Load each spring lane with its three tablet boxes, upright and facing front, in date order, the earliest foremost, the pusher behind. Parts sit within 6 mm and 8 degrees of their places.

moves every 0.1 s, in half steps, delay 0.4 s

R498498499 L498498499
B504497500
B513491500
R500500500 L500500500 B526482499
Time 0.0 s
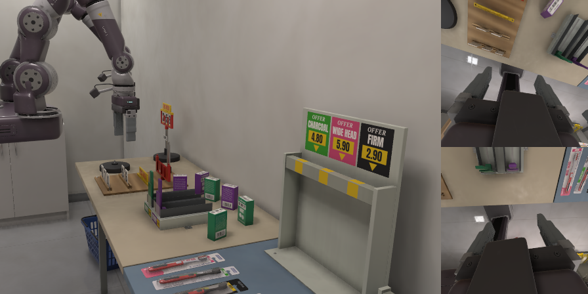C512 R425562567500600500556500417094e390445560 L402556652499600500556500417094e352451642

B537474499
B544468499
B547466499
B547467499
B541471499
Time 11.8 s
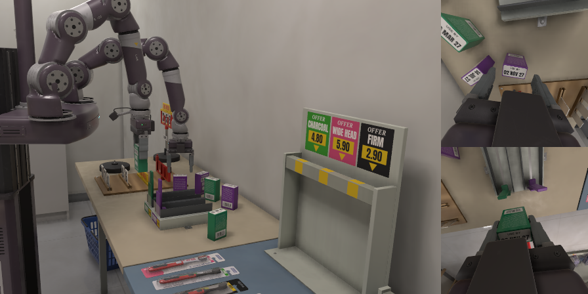C512 R431584594501600500544499410059e414461577 L459615654500600500401500485079e436491651

R519522507
R511508504
hold
R498498499
hold
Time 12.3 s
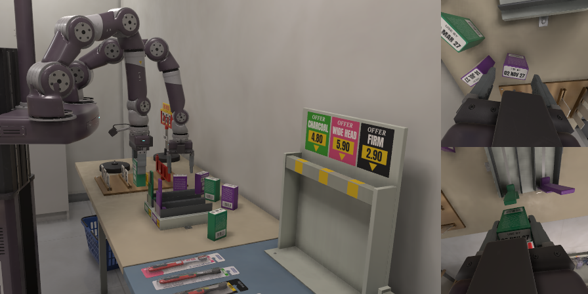C512 R430599598500600500544500410059e419473587 L459615654500600500401500484079e436492651

hold
hold
hold
R499498497 L497496497
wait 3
R508514503 L497516497500500500497
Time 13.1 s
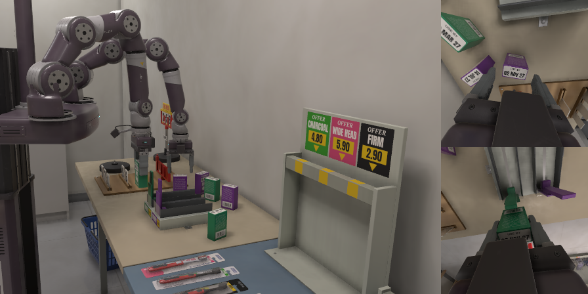C512 R431599599500600500544500410059e420474587 L459615654500600500401500484079e436492651

R519528507 L497534497
R526530512 L499546497500500500497
R531524515 L499548497
R542514520 L498540499501500498497
R551508525 L496528499
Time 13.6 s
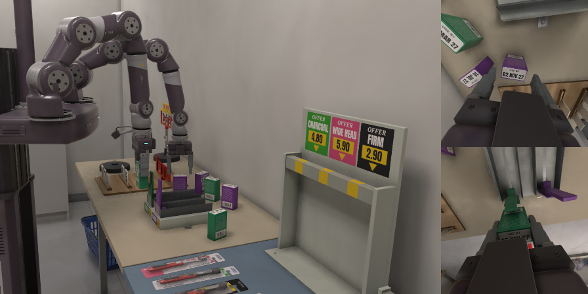C512 R433603599500600500544500410059e422478588 L459618654500600500401500484076e437495651

R536514518 L498514499501500498497
R516526508 L501504498
R499536497
R488540493
R486536493
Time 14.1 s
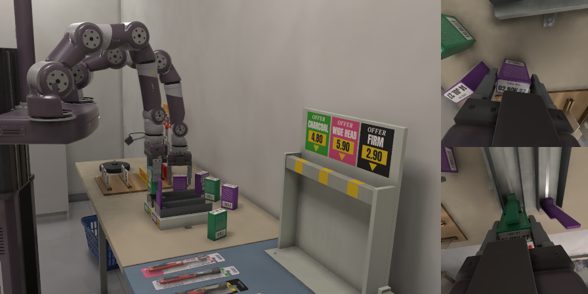C512 R443607604499600500544500410059e427484589 L459628654500600500401500484067e439504651

R489530494501500498500
R493520495
R495512496
R497506497
hold
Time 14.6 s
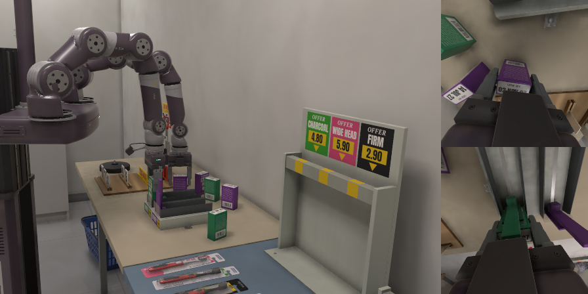C512 R442616604500600500544500410059e429491591 L459628654500600500401500484067e439504651

L498498499
hold
R498504499499500502519 L498498499500500500497
hold
L498498499500500500497
hold
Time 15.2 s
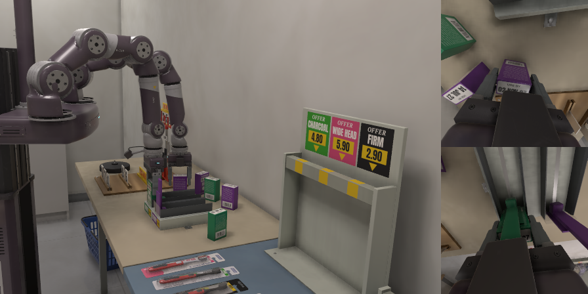C512 R442619603500600500544500410059e429494592 L459628654500600500401500484067e439504651

L499498497500500500497
hold
R497494497 L499494497500500500497
R499472497 L498474499
R499446497 L498448499500500500497
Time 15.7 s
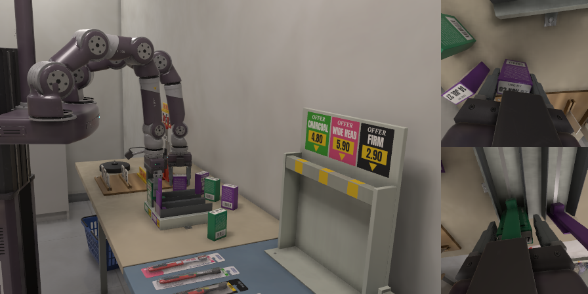C512 R442619604500600500544500410078e430494592 L459628654500600500401500484060e439504651

R499416497 L501418498500496500500
R499398491 L499396497500488500500
R504398467498508499500 L499384497500474500500
R509414441498518499500 L498384495500460500500
R514440416500532500500 L495388483499448502500
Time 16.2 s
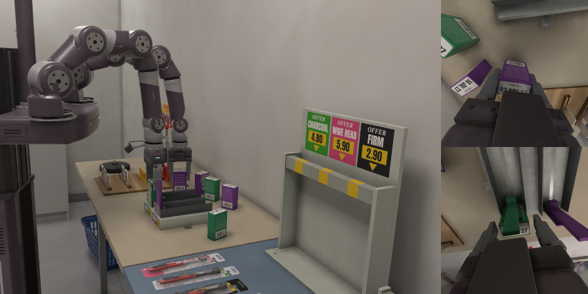C512 R442612603500600500544500410078e428489591 L459621654500600500401500484059e438499651

R518466398500544500500 L492394465499440502500
R520488388499550502500 L486414435499436502500
R519500385497552501500 L478440409499434502500
R519506384498554499500 L475468393499434502500
R519508385498554499500 L474486386499436502500
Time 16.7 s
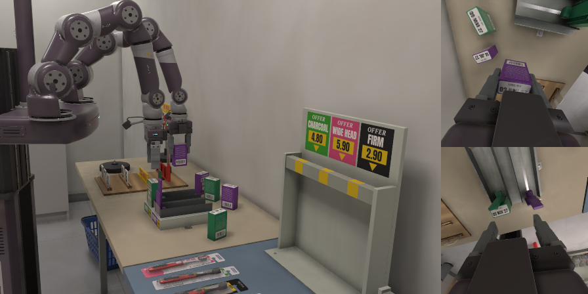C512 R444590590500600501528500404078e423469578 L458592652501600500412500453059e428474648

R519508385498554499500 L472496383497436501500
R519506385498552499500 L472498385498434499500
R519506385498552499500 L470498385497434501500
R519508385498552499500 L471498383497434501500
R518508387498550499500 L472500385497434501500
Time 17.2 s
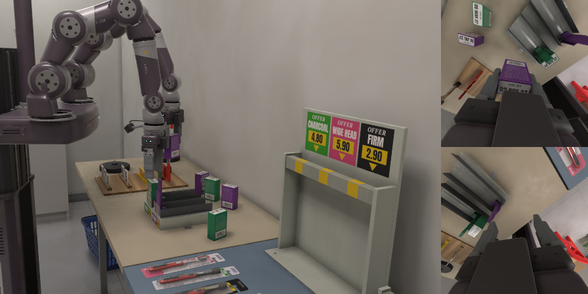C512 R450591560500600501481501402078e430466558 L453581627500600501453501412059e419463633

R518506387497544501500 L472500385498436499500
R516506397497532501500 L471504387498442499500
R515504414496518499500 L473514392496450500500
R511502436496508499500 L477534411496464500500
R506502460 L483554436497480501500
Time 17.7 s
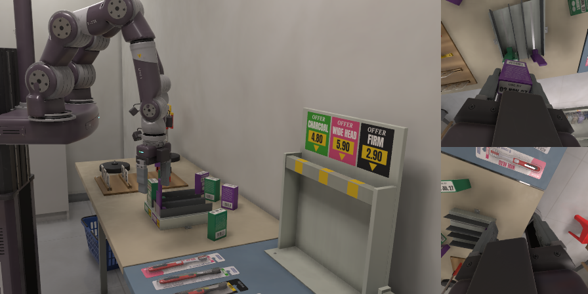C512 R455593527500600501436501423078e433470532 L445581594500600501517501401059e413464611

R503500480 L495568468498490499500
L505570493
L514552507
L519528513
L511510510
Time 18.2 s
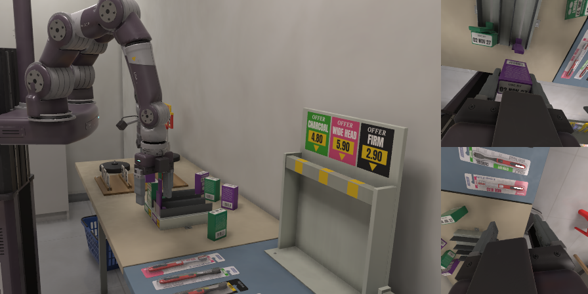C512 R458594512500600500430500428078e433472523 L440589574500600501543501410059e413471599

hold
hold
hold
hold
L499498502
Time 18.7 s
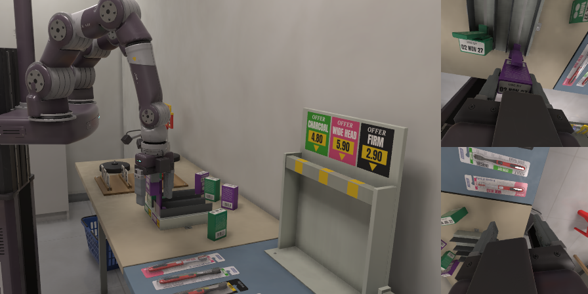C512 R458594512500600500430500428078e433472522 L444599576500600500544500410059e418480596

R499498504
L499498504
R497498503
hold
hold
hold
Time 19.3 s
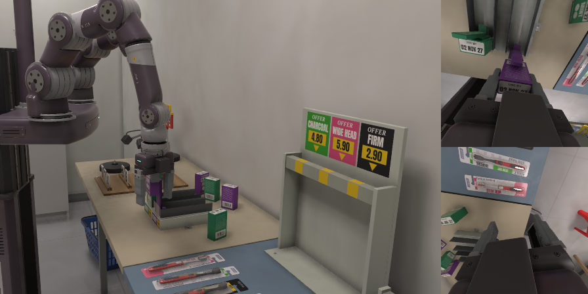C512 R458594512500600500430500428078e433472522 L444599576500600500544500410059e418480596

L497516503
L497532503500502500500
L507534509
L524524515
L543514522
L550508527
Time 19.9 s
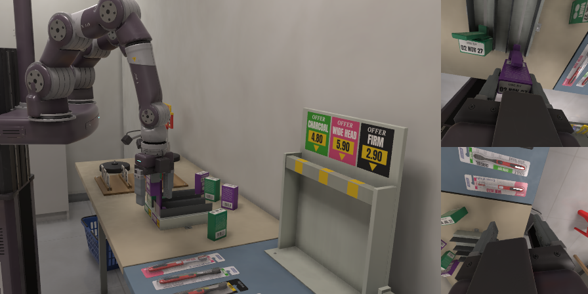C512 R458594512500600500430500428078e433472522 L444600576500600500544500410059e418481596

L537514520
L516524510
L496536500
L487540495
L486538497
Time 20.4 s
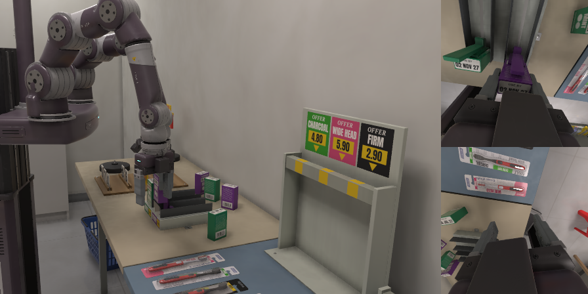C512 R458594512500600500430500428078e433472522 L451607580499600500543500410059e424488599

L490530498
L492520499
L494512500
hold
L497502501
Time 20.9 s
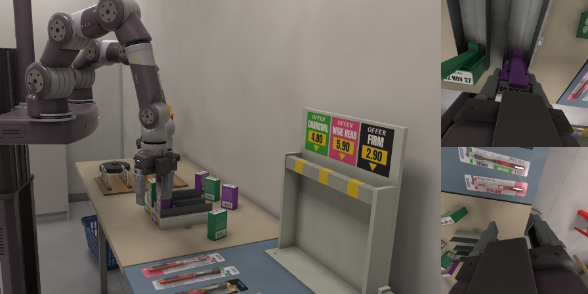C512 R458594512500600500430500428078e433472522 L452616580500600500543500410059e427496597

hold
hold
L497500503499500502520
R500498504
R513502517 L497498501
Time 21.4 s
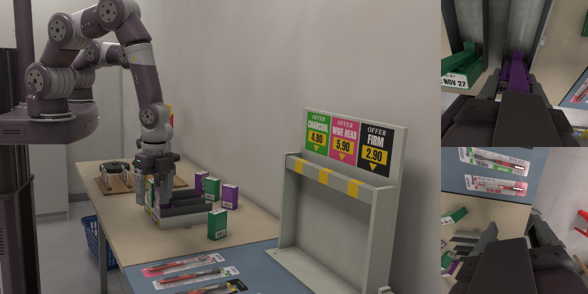C512 R458594512500600500430500428078e434472522 L451619579500600500543500410059e427498596

R529506536 L497490501
R550512557 L499472502
R565518573 L499452504
R572522582 L499424504
R574522583 L499404508500498500500
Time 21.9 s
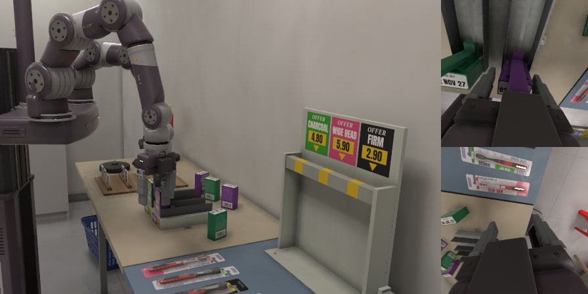C512 R460595515500600500430500428078e434473523 L451619579499600500543500410079e427498596

R574520583 L506400525500490500500
R572520582 L514414550500478500500
R572524582 L525442577500458500500
R573530580 L532470599499440502500
R561538567 L534496606501428503500
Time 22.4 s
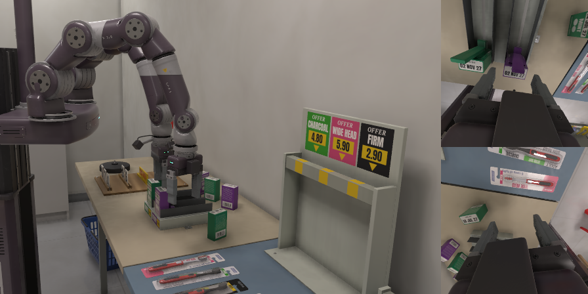C512 R479600534499600499430499428078e444481536 L451601581500600500544500410079e423485599

R545544551 L535508609502422501500
R528540529 L534514606502422501500
R512532515 L533514608503420499500
R502518505 L533514608503418499500
L531516607502420501500
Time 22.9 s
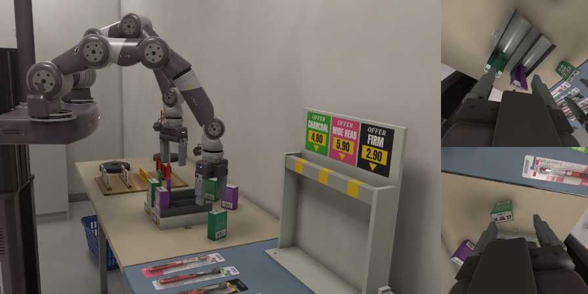C512 R497610554499600499430499428078e453499550 L460592605499600499585500447079e426475618

R498498499501502498500 L535516609500420500500
L535516609501420498500
L533516608503420499500
L534518606503422499500
L532528603503428499500
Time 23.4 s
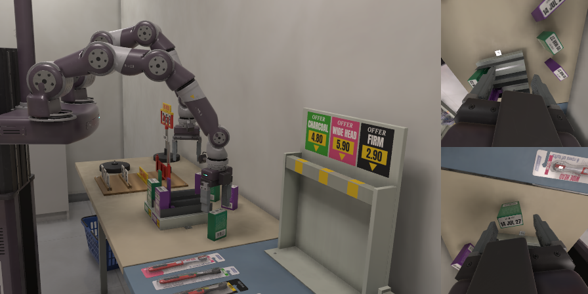C512 R499615556500600500430500429078e454504552 L470596633499600499599501517079e432480636

L529540594503440499500
L521554571503460499500
L513560547501478498500
L506552525501490498500
L502536511
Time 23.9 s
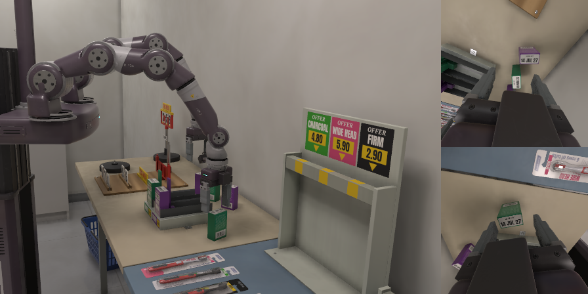C512 R499614556500600500430500429078e454504551 L479603659499600499568501574079e436491652

L499518502
hold
hold
hold
hold
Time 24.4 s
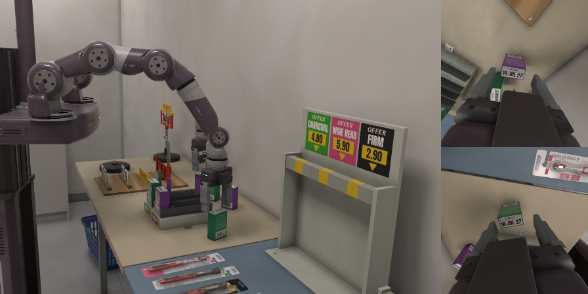C512 R499615556500600500430500429078e454504551 L481615666500600499560501580079e438503657

hold
hold
R497498497 L497498497
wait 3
R505516508500498500497
R510534512
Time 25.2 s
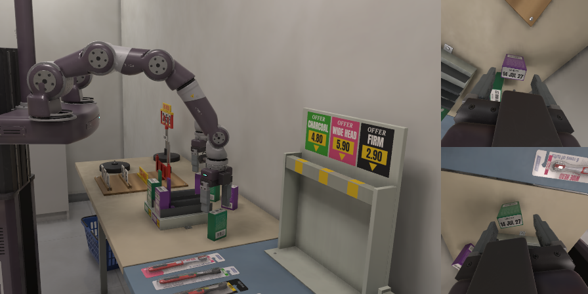C512 R499615556500600500430500429078e454504551 L481615666500600500560500580079e438503656

R507550509500500500497
R502556505
R497552501500500500497
R498538499
R498520499501498498497
hold
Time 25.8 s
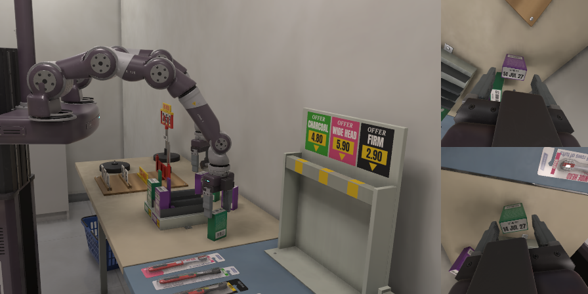C512 R501623558500600500430500429072e455515552 L481615666500600500560500580079e438503656

hold
hold
R498498499500500500497
hold
R498498499500500500497
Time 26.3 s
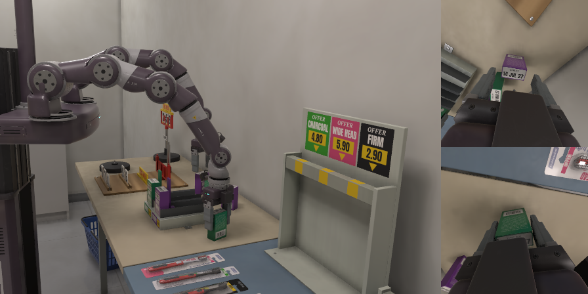C512 R501630558500600500431500428066e455520552 L481615666500600500560500580079e438503656

hold
R498496499500500500497
hold
R498484499501500498497
R497464501
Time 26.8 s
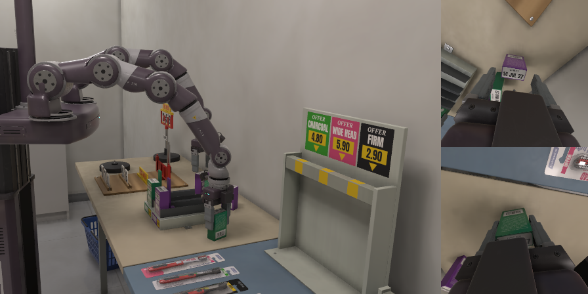C512 R501630558500600500431500428060e455520552 L481615666500600500560500580079e438503656

R497436501
R498408499500496500500
R498390499499488502500
R498382499499480502500
R490386503499470502500
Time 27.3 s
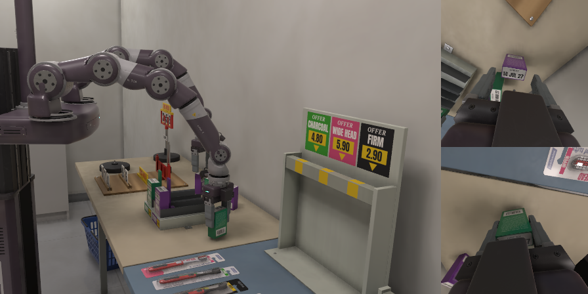C512 R501627558500600500431501428059e455517552 L481615666500600500560500580079e438503656

R479390511500462500500
R458402523499458502500
R431424537499458502500
R412450549499458502500
R402474553501458503500
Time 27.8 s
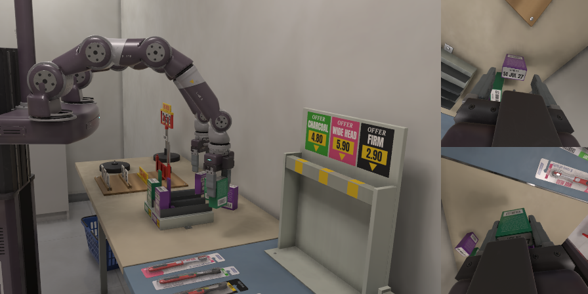C512 R501600558501600500441500419059e451493552 L481615666500600500560500580079e438503656

R398488556501456503500
R400496557499456502500
R398498556499458502500
R398498556501458503500
R398498556501456503500 L498498499
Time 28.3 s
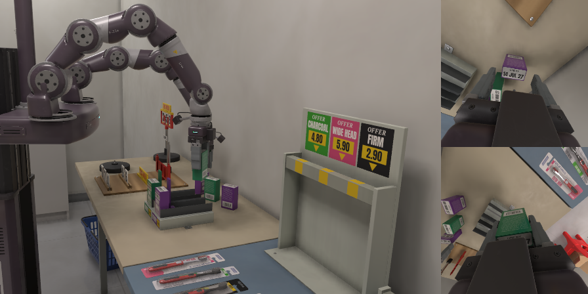C512 R483583568501600500475500403059e438473558 L481615666500600500560500580079e438503656

R396498556501456503500
R396502556499460502500
R399506555499464502500
R409520550501472503500
R426538539502480501500
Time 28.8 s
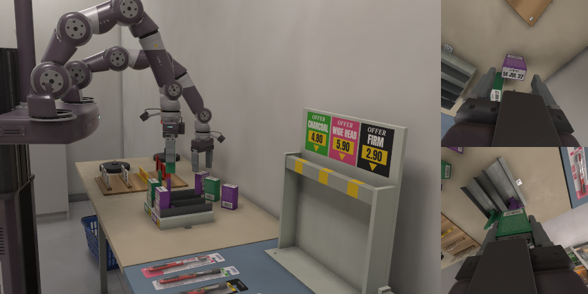C512 R455582585501600500518500402059e423464570 L481615666500600500560500580079e439503656

R452558527
R480570514501496503500
R500564506
R513542505
R513520505
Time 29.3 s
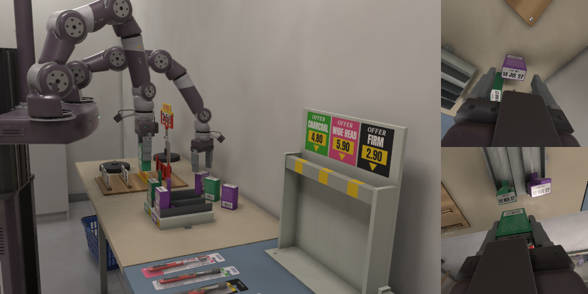C512 R432589598501600499542499409059e415467582 L481615666500600500560500580079e439503656

hold
R498500499
hold
hold
R501518498501500498500 L499518497502500501497
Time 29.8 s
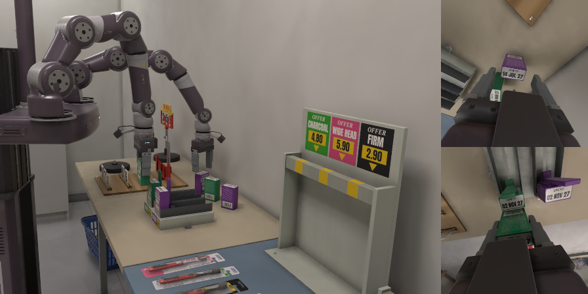C512 R434600600500600500543500410059e420476587 L481615666500600500560500580079e439503656

R504536500e506518507 L500538496e513534499
R515536506 L498554495500500500497
R527526512 L499558497
R542514520 L498550499501500498497
R547508524 L498536499
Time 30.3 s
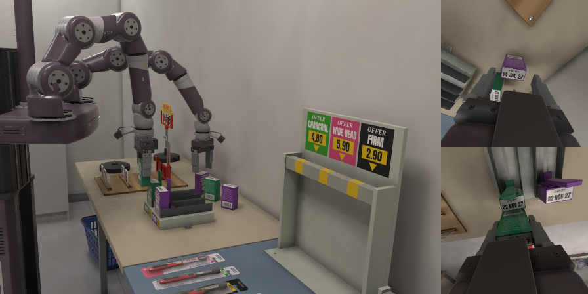C512 R434602600500600500543500410059e421477587 L481616666500600500560500580076e439504656

R534514517 L499518497500500500497
R516526508
R499536497
R491540495
R489538494
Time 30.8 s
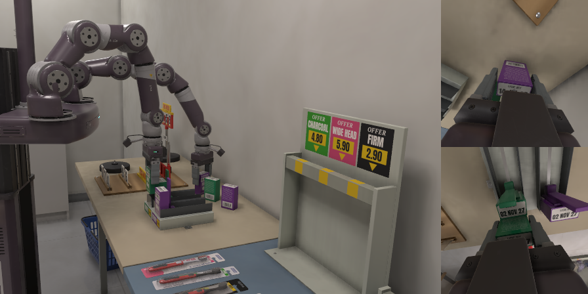C512 R443609604500600500543500410059e426487589 L481630665500600500560500580067e441517656

R489530494
R493520495
R495512496
hold
L498498499
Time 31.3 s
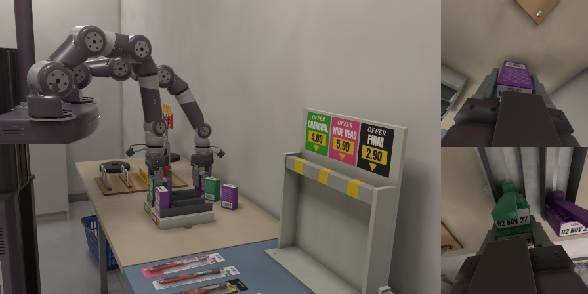C512 R443618604500600500543500410059e428494591 L481630665499600500560500580067e441517656

hold
hold
R497504497500500500519 L499498497501500498497
hold
L499498497500500500497
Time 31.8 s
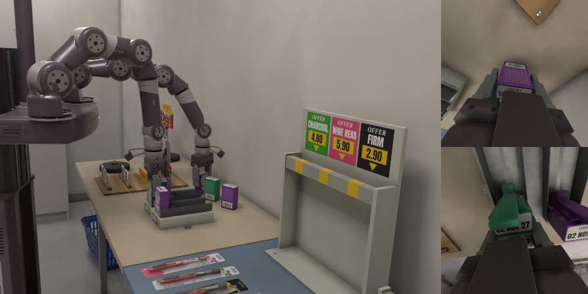C512 R442621604501600500543500410059e428496592 L481630665499600500560500580067e441517656

L498496499500500500497
L496496499500500500497
L496498499500500500497
hold
L499498497500500500497
hold
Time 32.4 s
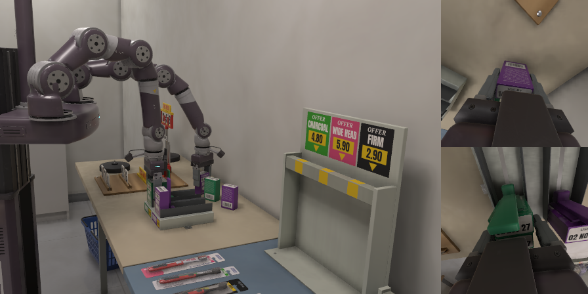C512 R442622604501600500543500410078e428497592 L481630665500600500560500580061e441517656

hold
R498494499 L498494499500500500497
R498472499 L498476499
R500446496 L499452497
R499420487 L499422497501504498500
R496406471 L499398497500508500500
R493414444500510500500 L499388497500518500500
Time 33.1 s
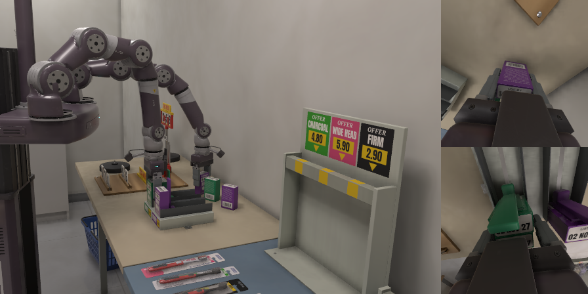C512 R442621604501600500543500410078e428496592 L481630665500600500560500580059e441517656

R494434419499522502500 L497386497502530501500
R495458398499536502500 L493388489502542501500
R494476389499548502500 L490394475499552502500
R491488386500554500500 L480410450499558502500
R491494386498556499500 L467430426501558503500
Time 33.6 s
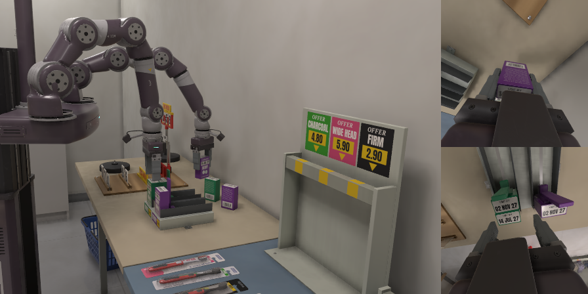C512 R441600596501600501539500408078e424475580 L481607665501600500567499574059e437493655

R491496384497558501500 L459456408501560503500
R493496387499558502500e505496412 L456478401499560502500e490478469
R495494387500556500500 L453492395499560502500e485472441
R493496387500556500500 L453496395500560500500
R489496385498554499500 L453498395500560500500
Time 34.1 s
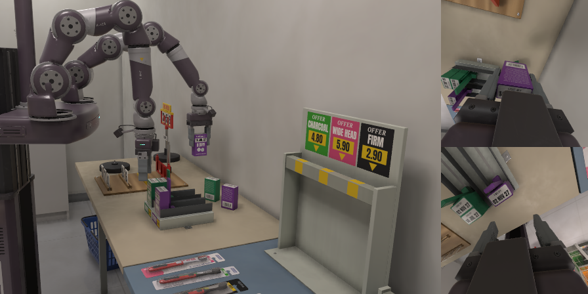C512 R440595567500600500495501400078e428469560 L476584654501600501594499535059e429474646

R490498388498550499500 L452500397499560502500
R490498398498536499500 L453498395499560502500
R491500414500522500500 L452500397499560502500
R494500436 L452500397497560501500
R494498457 L452500397497560501500
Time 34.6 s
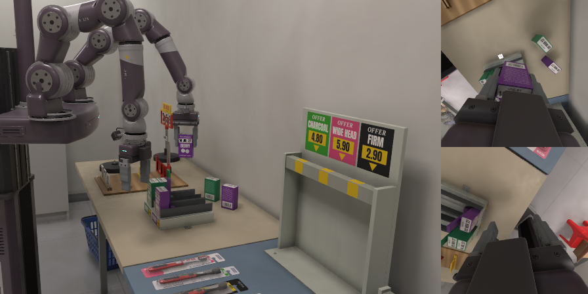C512 R439594540500600501452501412078e426468541 L465583630501600501599499486059e425468633

R495498479 L452498397497560501500
L452500397499558502500
R497500501 L454506398499550502500
L455514402497540501500
L463532420498528499500
